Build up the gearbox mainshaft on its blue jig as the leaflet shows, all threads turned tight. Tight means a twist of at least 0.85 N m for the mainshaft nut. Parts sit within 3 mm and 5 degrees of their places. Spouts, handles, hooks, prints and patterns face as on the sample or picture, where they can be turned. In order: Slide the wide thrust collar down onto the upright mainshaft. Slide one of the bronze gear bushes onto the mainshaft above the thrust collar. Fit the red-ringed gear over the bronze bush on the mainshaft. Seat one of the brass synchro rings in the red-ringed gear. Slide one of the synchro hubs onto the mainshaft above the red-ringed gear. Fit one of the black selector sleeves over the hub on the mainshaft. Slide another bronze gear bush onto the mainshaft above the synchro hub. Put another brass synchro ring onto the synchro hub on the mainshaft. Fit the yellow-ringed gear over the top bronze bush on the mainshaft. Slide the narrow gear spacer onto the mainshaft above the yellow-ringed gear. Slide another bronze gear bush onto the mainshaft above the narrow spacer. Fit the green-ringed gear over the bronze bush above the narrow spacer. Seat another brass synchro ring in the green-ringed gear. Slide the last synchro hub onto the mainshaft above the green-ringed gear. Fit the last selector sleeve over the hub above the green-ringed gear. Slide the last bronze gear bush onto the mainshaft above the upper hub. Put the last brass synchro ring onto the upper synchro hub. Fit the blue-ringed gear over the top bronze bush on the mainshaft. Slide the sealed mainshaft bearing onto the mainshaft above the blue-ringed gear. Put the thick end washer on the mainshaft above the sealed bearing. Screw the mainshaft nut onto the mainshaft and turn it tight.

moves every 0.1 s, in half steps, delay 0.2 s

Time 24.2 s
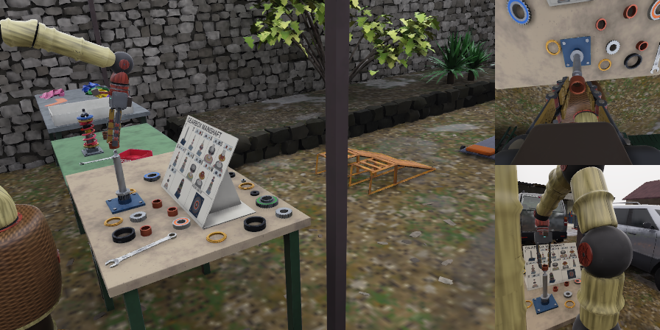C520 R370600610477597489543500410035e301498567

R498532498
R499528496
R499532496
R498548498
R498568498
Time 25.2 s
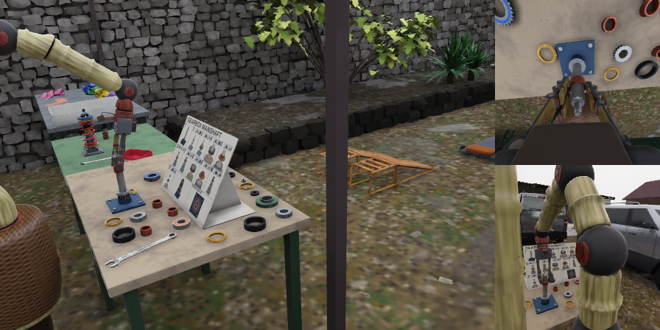C520 R371626610476596489543500410035e310504572

R498556498
R498538498
R498524498
hold
hold
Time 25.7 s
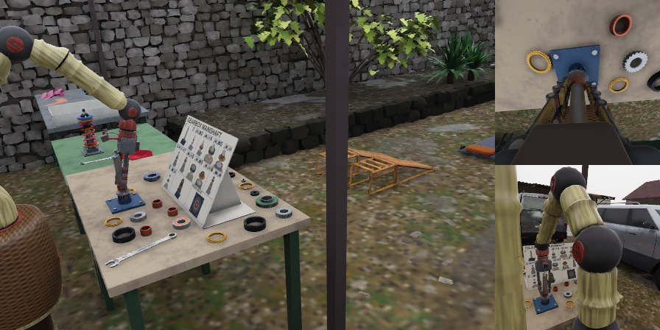C520 R371642610476596489543500410035e318509577

R498502498500500500513
hold
hold
hold
hold
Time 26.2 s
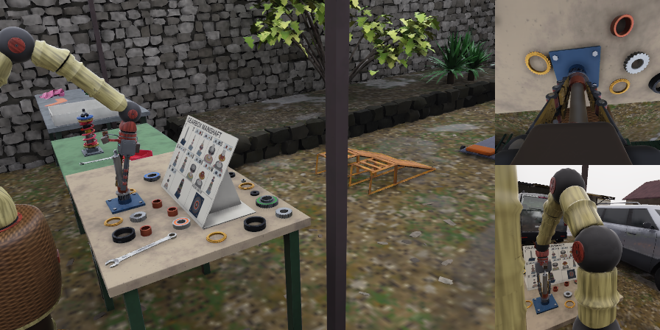C520 R371644610477597488543500410036e318510577

hold
hold
hold
hold
R498478498500498500500
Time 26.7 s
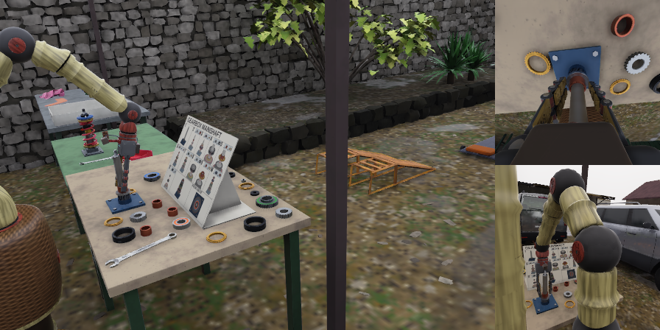C520 R371645610477597488543500410048e318510577

R498456498500496500500
R500426498502492500500
R501406496502490500500
R501392496500488500500
R500386498498488500500
R500384500500488502500
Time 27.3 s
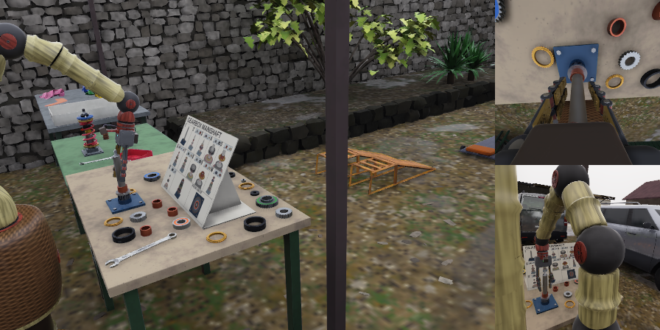C520 R371632610477597488548500412048e312505574

R503386505500488502540
R508398518500484502540
R516416540500480502540
R525460565498474502540
R532506582498470502540
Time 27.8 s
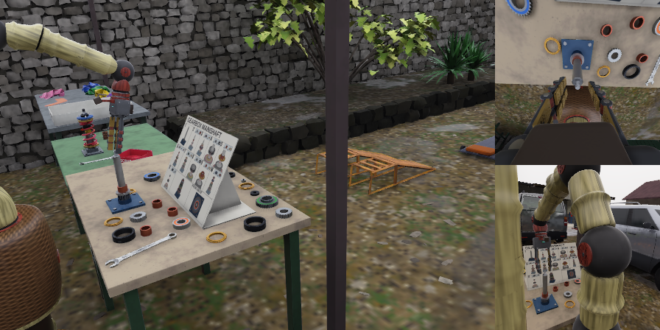C520 R371604611479597485558500418048e303500569

R536542591498470502540
R534554589500474502540
R533556587500476500540
R533556587502476500540
R534556589502476498532
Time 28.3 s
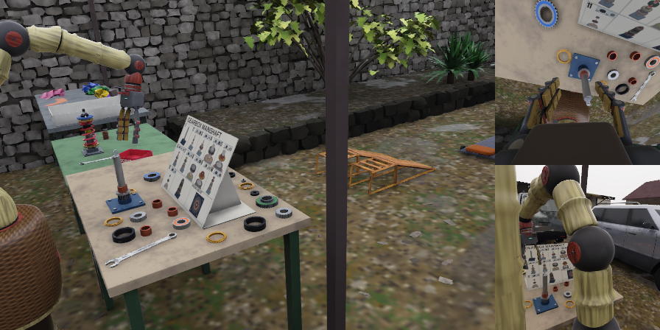C520 R379606632482596479575500434082e314506583

R534558589502474498500
R534558589500474498500
R534558589500476500500
R534558589502476500500
R537558587502474500500
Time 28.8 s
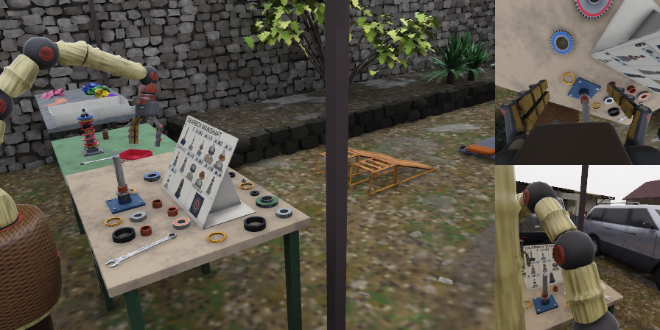C520 R387620655487596474588500452123e325520602

R540556580502470498500
R548558572500468498500
R561562558500472498500
R573566542500476500500
R584562520502478498500
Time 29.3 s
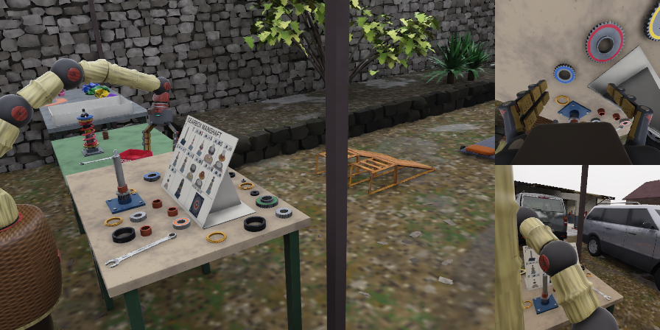C520 R397635676492595471597500474122e335541620

R583554503502480498500
R565538493502484498500
R542526493500488498500
R522512494
hold
